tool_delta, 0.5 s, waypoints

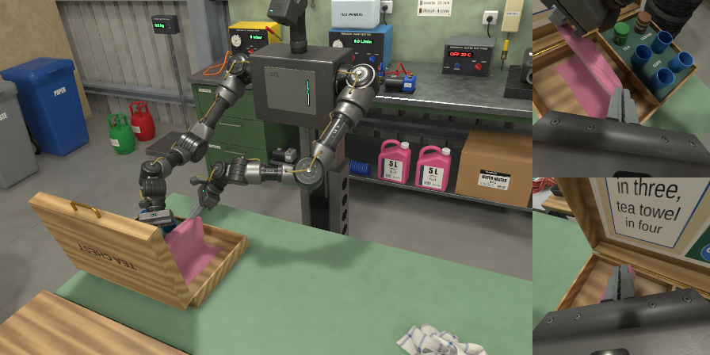R -451 933 1130, 9 64 -76, -99 0 -12, 2. L -358 933 1298, -67 73 -16, -22 1 98, 2. Base. Camera 1102, -5 52 85, 100 9 0

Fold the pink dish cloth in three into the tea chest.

R492445556499483501501 L433462497502489496502 B500500500
